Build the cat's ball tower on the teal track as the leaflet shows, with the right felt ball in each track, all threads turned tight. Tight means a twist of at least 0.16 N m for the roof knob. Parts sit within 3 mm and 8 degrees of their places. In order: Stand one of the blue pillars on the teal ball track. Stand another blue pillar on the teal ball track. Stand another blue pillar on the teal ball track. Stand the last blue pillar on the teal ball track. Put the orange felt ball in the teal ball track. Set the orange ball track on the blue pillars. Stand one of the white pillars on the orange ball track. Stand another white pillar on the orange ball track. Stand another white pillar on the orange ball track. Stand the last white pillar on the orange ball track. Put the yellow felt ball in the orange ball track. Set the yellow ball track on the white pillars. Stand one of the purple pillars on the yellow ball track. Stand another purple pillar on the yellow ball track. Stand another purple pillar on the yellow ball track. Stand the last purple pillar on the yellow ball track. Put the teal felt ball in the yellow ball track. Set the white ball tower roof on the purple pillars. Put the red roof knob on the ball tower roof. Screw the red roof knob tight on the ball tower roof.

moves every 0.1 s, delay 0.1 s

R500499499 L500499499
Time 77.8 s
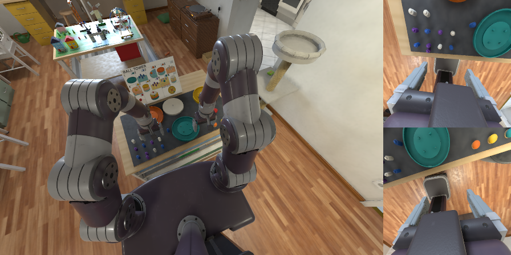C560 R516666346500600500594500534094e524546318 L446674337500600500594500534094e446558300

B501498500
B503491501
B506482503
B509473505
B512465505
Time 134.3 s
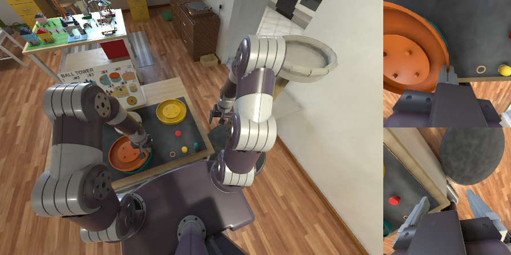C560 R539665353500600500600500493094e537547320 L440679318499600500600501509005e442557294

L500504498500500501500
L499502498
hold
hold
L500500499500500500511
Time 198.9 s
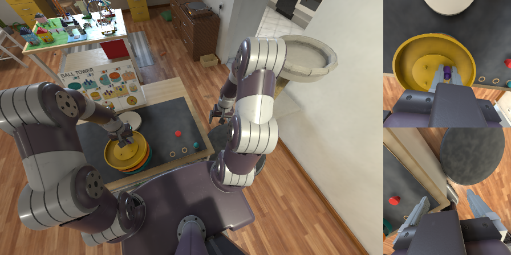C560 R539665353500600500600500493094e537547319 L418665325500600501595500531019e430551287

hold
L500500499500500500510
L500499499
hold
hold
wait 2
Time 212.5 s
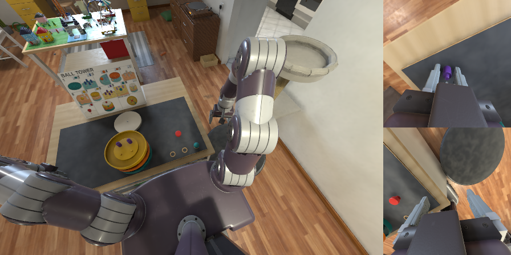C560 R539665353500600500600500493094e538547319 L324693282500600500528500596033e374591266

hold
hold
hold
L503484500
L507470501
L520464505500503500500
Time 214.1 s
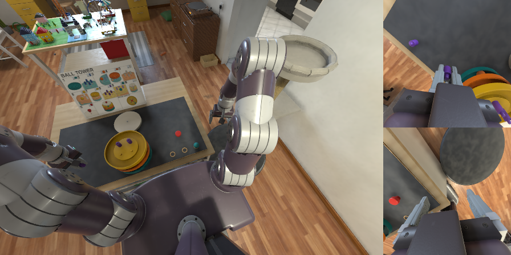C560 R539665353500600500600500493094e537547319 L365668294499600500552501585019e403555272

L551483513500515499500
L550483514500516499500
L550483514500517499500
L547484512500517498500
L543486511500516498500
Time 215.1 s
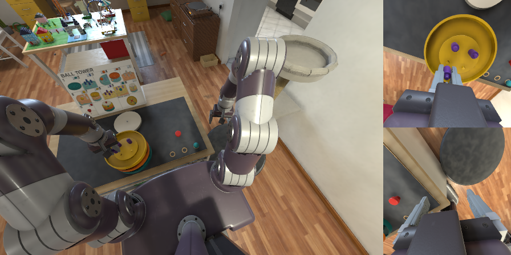C560 R539665353500600500600500493094e537548319 L409654307499600500587501549019e431542270

hold
hold
hold
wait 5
L500508499
L500517499
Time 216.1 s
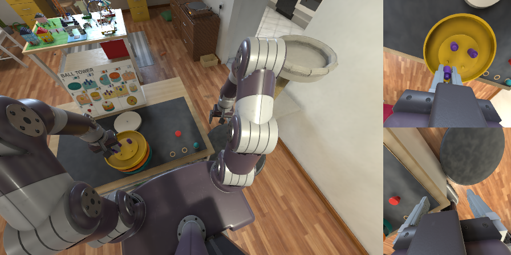C560 R539665353500600500600500493094e537548319 L410654307499600500587501549019e431542270

L500519499
L500516499
L500511499
L500507499
L500506499
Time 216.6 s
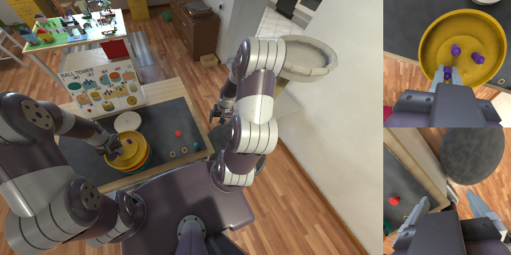C560 R539665353500600500600500493094e537548319 L410663307499600500587501549019e428546276

L500506499
L500505499
L500504499
L500502499
hold
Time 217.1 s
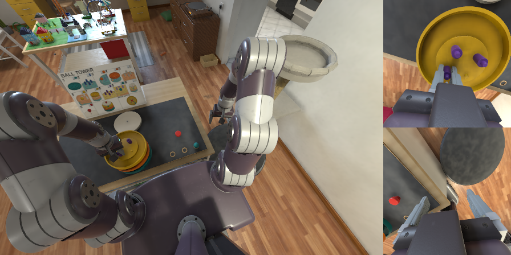C560 R539665353500600500600500493094e537548319 L410665307499600500587501549019e426548278

hold
L500500499500500500510
hold
L500499499
hold
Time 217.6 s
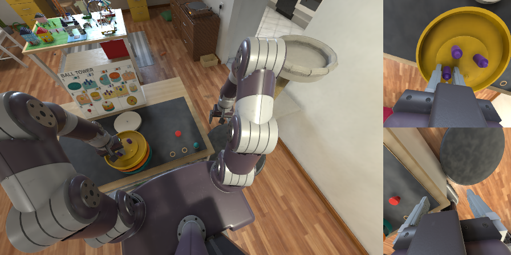C560 R539665353500600500600500493094e537548319 L410666307499600500587501549029e427548278

hold
hold
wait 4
L500499498
hold
hold
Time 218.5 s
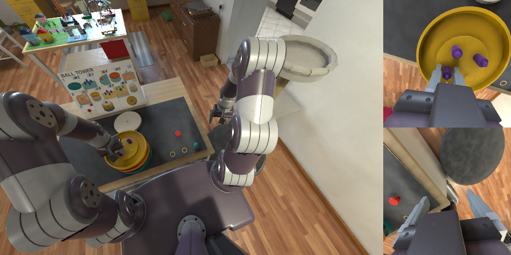C560 R539665353500600500600500493094e537548319 L410665307499600500587501549029e427548277

hold
L500485499
L497472497500499500500
L484473490500493500500
L469483483500486500503
L459499479500483500500
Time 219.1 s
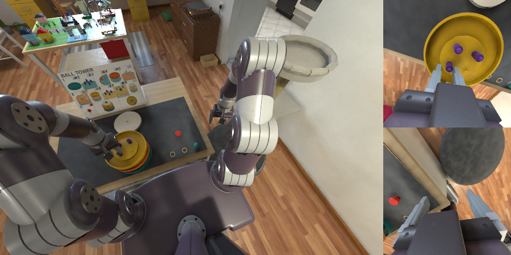C560 R539665353500600500600500493094e537547319 L407657305499600500585501552029e428543271

L456512477500482500500
L455518476500482500500
L456520475499482500500
L457520475499483501500
L457520476499484501503
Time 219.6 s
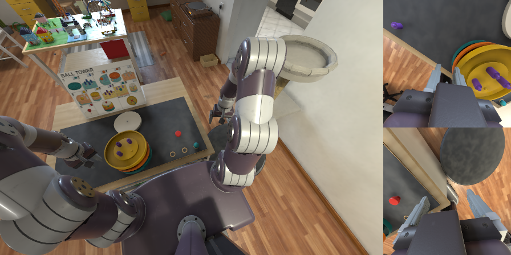C560 R539665353500600500600500493094e537548319 L385662294501600500565499576032e414548269

L456520476500485501500
L456520476500486501500
L456521475500487501500
L457520475499488502500
L460519477499489502500
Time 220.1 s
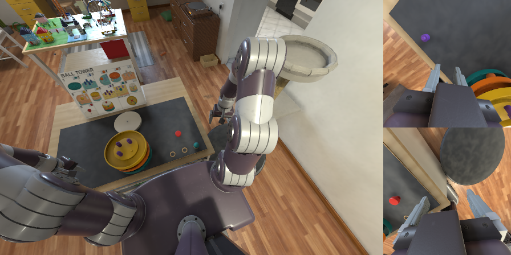C560 R539665353500600500600500493094e537548319 L362673282501600501543499590035e396559265

L463517480500491501500
L470514483500493501500
L478509487500495501500
L490504493
L497501497
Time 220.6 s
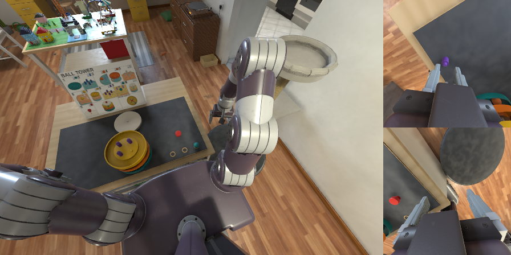C560 R539665353500600500600500493094e538548319 L345681273501600500529499596035e385570261

hold
hold
hold
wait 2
L502498500
hold
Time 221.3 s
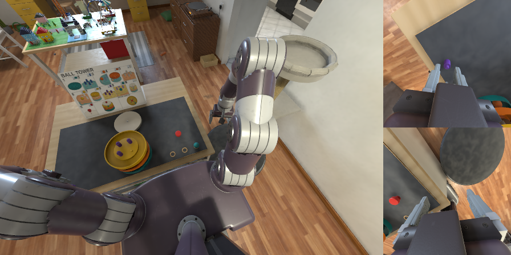C560 R539665353500600500600500493094e538548319 L343682272500600500528500596035e384570260

L501499500
hold
hold
L502510499500499501500
L503520499
L502522499
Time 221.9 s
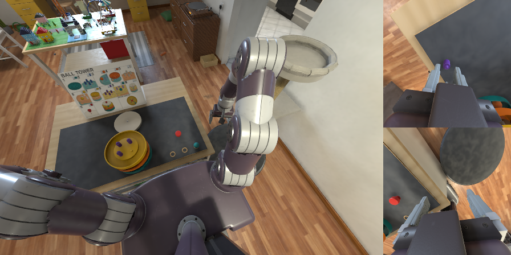C560 R539665353500600500600500493094e537548319 L343684272500600500528500596035e384571261

L501518499
L501512499
L501507499
L501504500
L501502500
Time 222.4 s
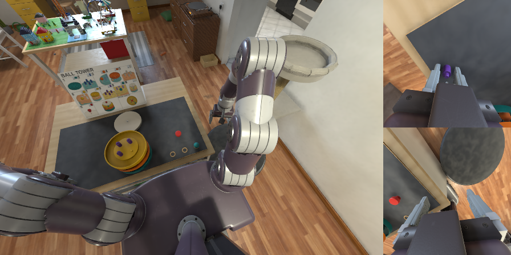C560 R539665353500600500600500493094e538547319 L344693272500600500527500596035e381578261

hold
hold
L501499499500500500465
hold
hold
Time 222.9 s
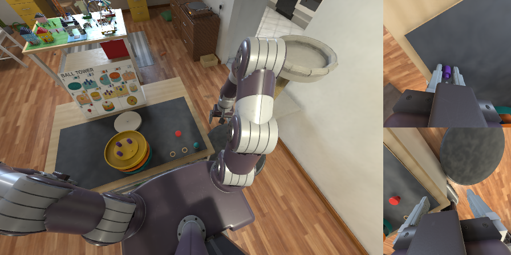C560 R539665353500600500600500493094e538548319 L344693272500600500528500596019e381578262

hold
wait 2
L507486503500501500500
L516473507500503500500
L529468513500507500500
L540470519500509500500
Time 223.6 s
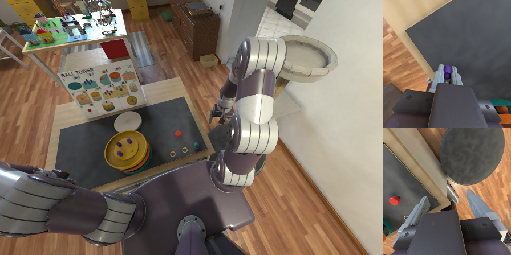C560 R539665353500600500600500493094e538548319 L348687274499600500530500595019e384573262

L546472522500511499500
L547473522500512499500
L546473521500513499500
L546473521500514499500
L547473522500515498500
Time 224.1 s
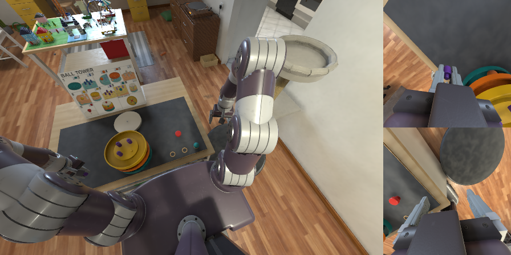C560 R539665353500600500600500493094e537548319 L369674285498600500548501588019e401557268

L547473522500516498500
L546474522500517499500
L546474522501518499500
L546473522501519498500
L546473522500520498500
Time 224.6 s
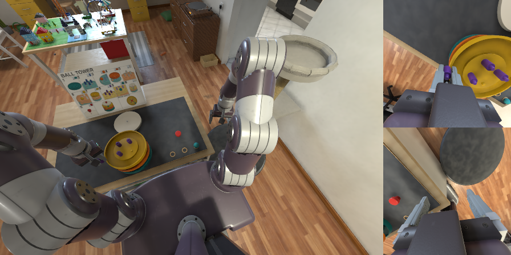C560 R539665353500600500600500493094e537548319 L395659298498600500574502568019e421545269

L546474522500520498500
L546477522500520498500
L544486521500519498500
L538498518501517498500
L524511511501511499500
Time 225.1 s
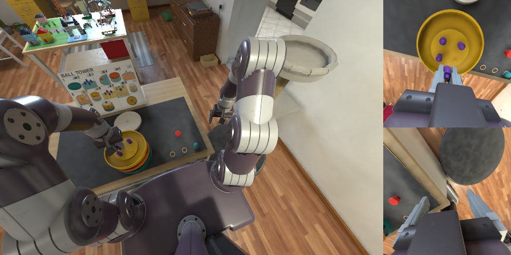C560 R539665353500600500600500493094e537548319 L418648310499600500592501538019e435539267

L509519504
L501514500
hold
hold
hold
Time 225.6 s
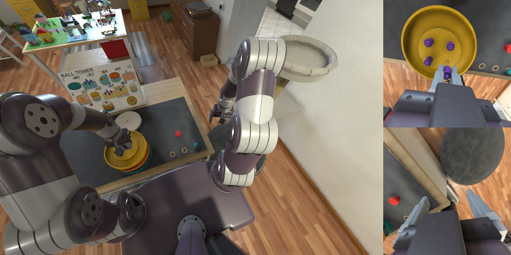C560 R539665353500600500600500493094e537548319 L423654312499600501595500532019e436542272

hold
hold
hold
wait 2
L500508499
L500517498
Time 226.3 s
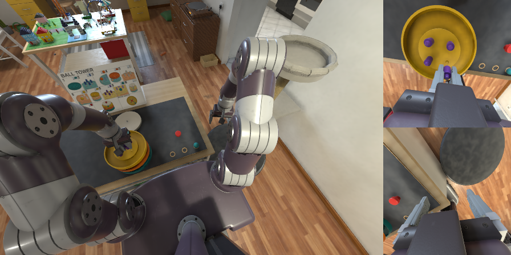C560 R539665353500600500600500493094e537548319 L423654312499600501595500532019e436542272

L500518498
L500515499
L500510499
L500507498
L500506498
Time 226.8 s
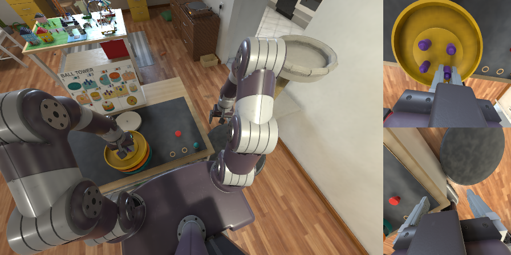C560 R539665353500600500600500493094e537548319 L423663312499600501595500532019e434546277

L500506499
L500506499
L500505499
hold
hold
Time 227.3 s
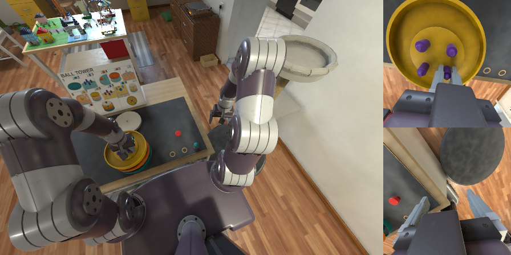C560 R539665353500600500600500493094e537548319 L423666312500600501595500532019e433548280

L500500499500500500510
hold
hold
hold
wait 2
L500499499
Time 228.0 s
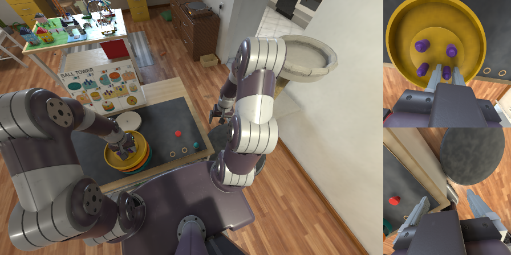C560 R539665353500600500600500493094e537547319 L423666312499600500595500532029e433548280

hold
L499499499
hold
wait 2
L500485499
L503472499500502500503
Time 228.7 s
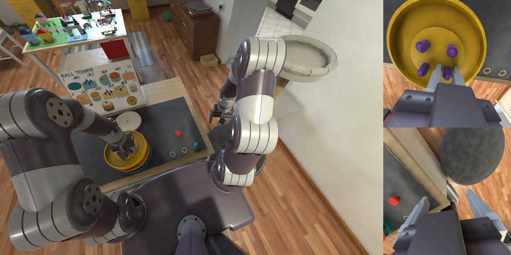C560 R539665353500600500600500493094e537548319 L422665312500600500595500532029e433548280

L518472502500508500500
L534481506500514500504
L544495509500518499500
L548508510499520499504
L548515510499520499500
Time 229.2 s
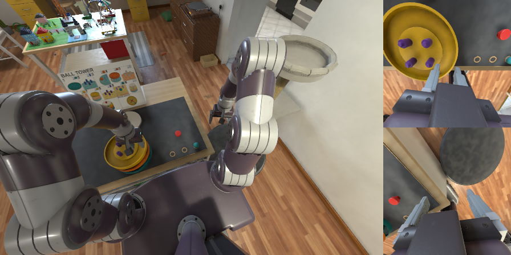C560 R539665353500600500600500493094e537548319 L437656315499600500599501511040e441542274

L548517509500519499504
L549518509501518499500
L549518509501518499504
L549517509500517498500
L549517509500516498500
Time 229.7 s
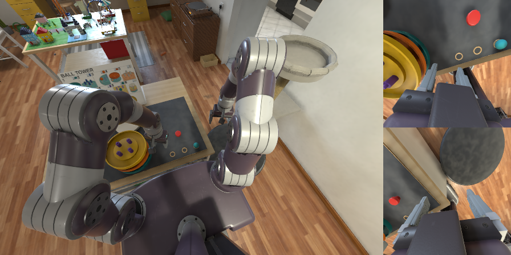C560 R539665353500600500600500493094e537547319 L462666320498600500597502477048e454549284

L549518509500515499500
L548518509501515499500
L548518509501514498500
L548517509500512498503
L546516509500511499500
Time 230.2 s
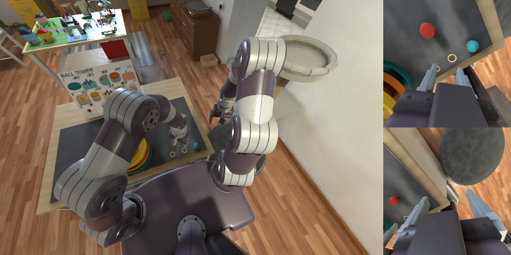C560 R539665353500600500600500493094e537547319 L488675326499600500588501453048e469559292

L541515507501510499500
L533512506501507499500
L523508504500505499500
L513504502
hold
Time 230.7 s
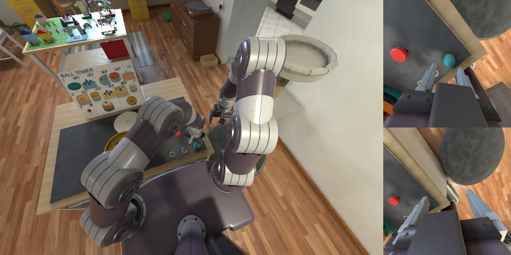C560 R538665353500600500600500493094e537547319 L505682330499600499581501441051e481569295

L500500499501500499500
hold
hold
hold
L501501500
L502504500
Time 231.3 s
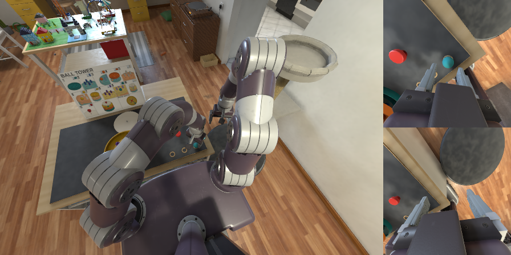C560 R538665353500600500600500493094e537547319 L506682330500600500581500441051e482570295

L502510500
L502515500
L501517500
L500516499
L499513499
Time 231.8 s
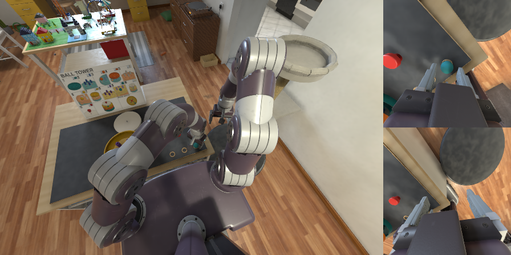C560 R538665353500600500600500493094e537547319 L507688330500600500581500441051e484575297

L500508499
L499505499
hold
hold
L500499499
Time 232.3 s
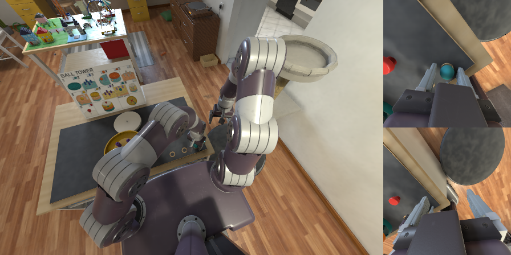C560 R538665353500600500600500493094e537547319 L507693330500600500581500441051e484578299

L500500499500500499476
hold
hold
hold
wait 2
L498484498500501500500
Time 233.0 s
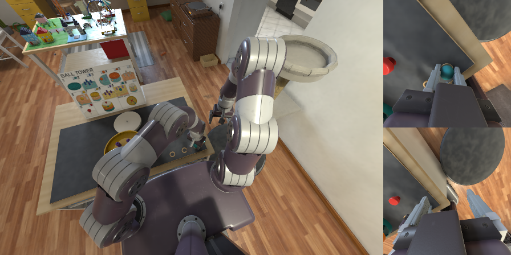C560 R538665353500600500600500493094e537547319 L507693330501600500581499441032e484578299

L493469497
L479464493500504500500
L464467489500506501500
L454472486500507501500
L450477484499506501500
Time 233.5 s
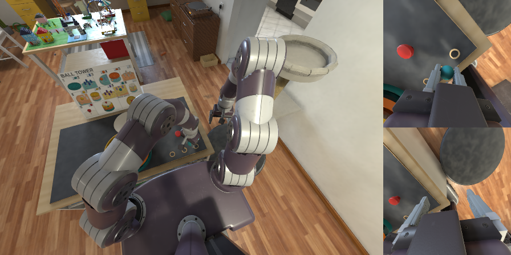C560 R538665353500600500600500493094e537547319 L497679327501600501577500436032e477566294

L448480484499504501500
L448481484499503501500
L448481483
L449481483500501501500
Re500500499 L449482483500500501500e471480484
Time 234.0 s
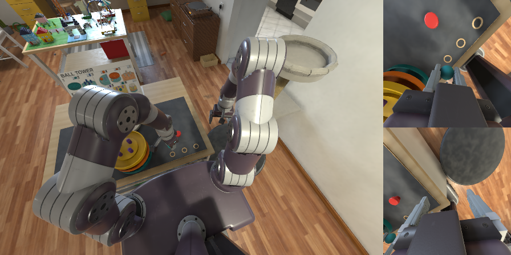C560 R539665353500600500600500493094e537548319 L470668320501600500572499431032e460553287

L448482483500498501500
L448481484500497502500
L448482484499496502500
L448482484499495501500
L449481484499494501500
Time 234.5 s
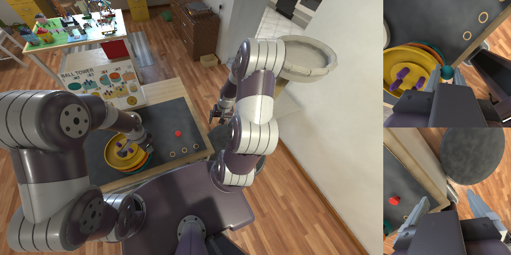C560 R539665353500600500600500493094e537548319 L443659312501600501575499434032e445544277

L449481484500494502500
L449482483500493502500
L448483483499493502500
L449485484499494501500
L452495486499495501500
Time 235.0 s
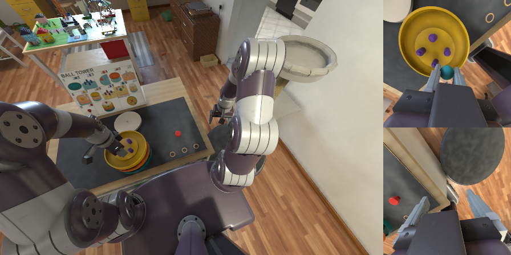C560 R539665353500600500600500493094e537548319 L416650304501600501582500443032e435539266

L459507487
L475516492499501502500
L491520496500504502500
L499513498500504501500
hold
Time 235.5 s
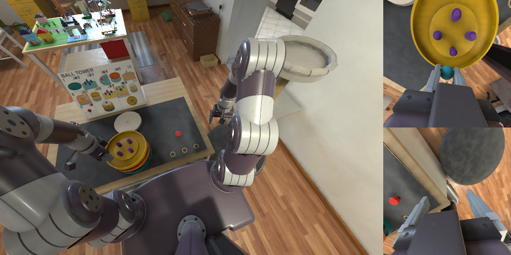C560 R539665353500600500600500493094e537548319 L403656300500600500582500443032e427542268

hold
hold
L500500499
hold
hold
hold
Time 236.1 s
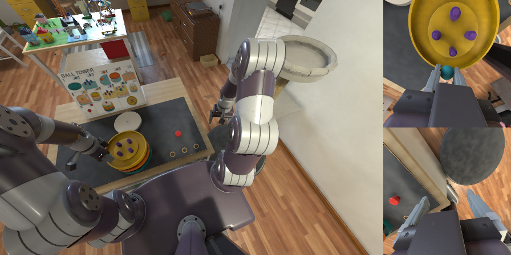C560 R539665353500600500600500493094e537548319 L402656300500600500582500442032e426542268

L500509498
L500520498
L500523498
L500520498
L500514499
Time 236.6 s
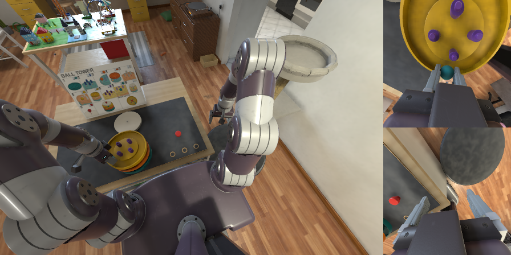C560 R539665353500600500600500493094e537548319 L402664299501600499582499442032e423546272

L500509499
L500504499
L501502499
L501501499
hold
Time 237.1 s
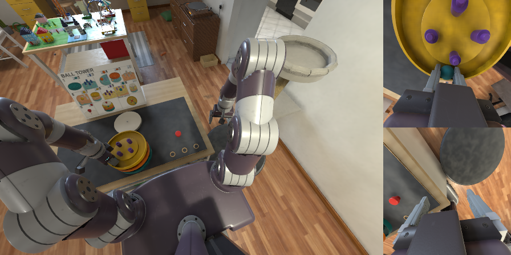C560 R539665353500600500600500493094e537548319 L402668299500600500582500442032e421549275

hold
L501499500500500500510
L501499501500500500507
hold
hold
L501499499
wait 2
